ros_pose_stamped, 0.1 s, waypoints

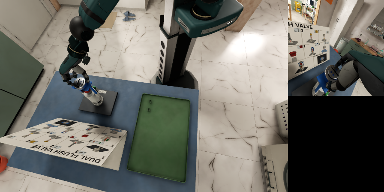R 162 -704 1084, 24 -6 -97, -21 -98 1, 34, tips 14 11 124, 15 78 125, 7 44 69. Base. Camera 562 -524 1582, -39 10 -91, 41 91 -7
pose: {position: {x: 0.1616, y: -0.7039, z: 1.0843}, orientation: {x: 0.987, y: -0.102, z: 0.124, w: 0.018}}
gripper: {position: 0.0344}
thumb: {thumb_x: 0.0138, thumb_y: 0.0114, thumb_z: 0.1242}
index: {index_x: 0.0152, index_y: 0.0778, index_z: 0.1252}
middle: {middle_x: 0.0065, middle_y: 0.0438, middle_z: 0.0690}
base: {forward: 0.0000, left: 0.0000, turn_left: 0.000}

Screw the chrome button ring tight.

pose: {position: {x: 0.1592, y: -0.7026, z: 1.0836}, orientation: {x: 0.914, y: -0.265, z: 0.295, w: 0.090}}
gripper: {position: 0.0199}
thumb: {thumb_x: 0.0151, thumb_y: 0.0160, thumb_z: 0.1236}
index: {index_x: 0.0159, index_y: 0.0752, index_z: 0.1257}
middle: {middle_x: 0.0065, middle_y: 0.0438, middle_z: 0.0693}
